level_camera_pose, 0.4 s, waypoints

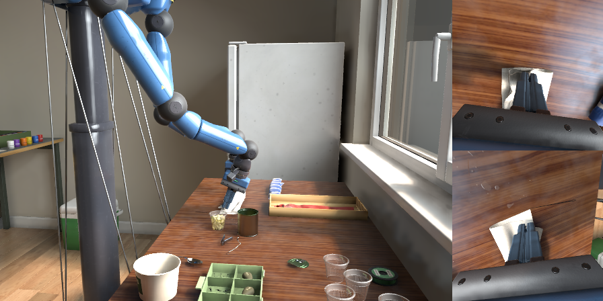R 0 436 1334, -35 93 7, -92 -36 16, 2. L 44 443 1584, 0 100 0, 98 0 -18, 2. Base. Camera 1215, 0 17 99, 100 0 0
R500609584465593507408464516002 L511611646500600500598500482002 B500500500

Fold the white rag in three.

R501609583465593506408464516020 L512612646500600500598500482020
